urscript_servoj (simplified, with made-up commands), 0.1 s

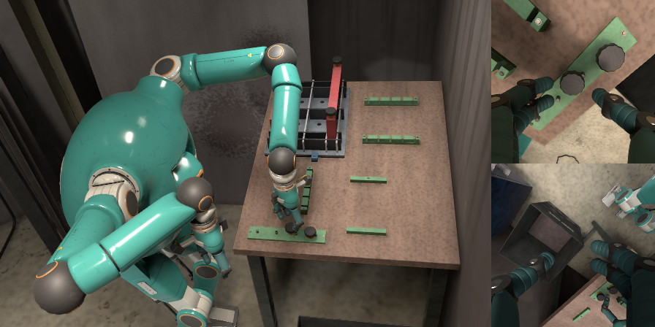R joints 28 111 14 132 -61 92 99, 310 -322 259, 0 0 -100, -68 73 0, 39, tips 0 -29 146, 12 27 147, -12 27 147. L joints 116 32 -98 100 -83 67 39, 419 -28 65, 0 0 -100, 64 -77 0, 42, tips 0 30 145, 12 -30 147, -12 -29 147. Torso joints 435. Base. Camera 652 -992 1267, -23 68 -69, 97 18 -14
right: servoj([0.4861, 1.9447, 0.2443, 2.2970, -1.0567, 1.6037, 1.7194])
right: rq_move(176)
right: set_thumb([0.000, -0.029, 0.146])
right: set_index([0.012, 0.027, 0.147])
right: set_middle([-0.012, 0.027, 0.147])
left: servoj([2.0299, 0.5643, -1.7078, 1.7402, -1.4476, 1.1648, 0.6825])
left: rq_move(169)
left: set_thumb([0.000, 0.030, 0.145])
left: set_index([0.012, -0.030, 0.147])
left: set_middle([-0.012, -0.029, 0.147])
set_torso([0.435])
set_base([0.000, 0.000, 0.0000])

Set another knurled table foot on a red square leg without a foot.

right: servoj([0.4856, 1.9453, 0.2437, 2.2967, -1.0567, 1.6026, 1.7188])
right: rq_move(175)
right: set_index([0.012, 0.028, 0.147])
right: set_middle([-0.012, 0.028, 0.147])
left: servoj([2.0258, 0.5638, -1.7102, 1.7395, -1.4530, 1.1606, 0.6803])
set_base([0.000, 0.000, -0.0002])
